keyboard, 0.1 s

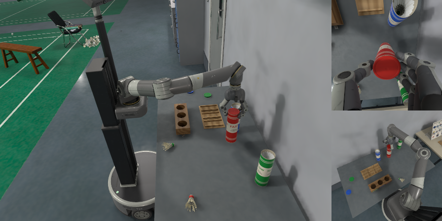R 333 840 1069, 4 100 0, 99 -4 -12, 64, tips 0 -45 175, 30 31 178, 0 42 178, -30 29 178. Base. Camera 1133, -6 59 80, 100 9 0

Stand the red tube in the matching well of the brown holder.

> a19 r4 w12 e1 x15
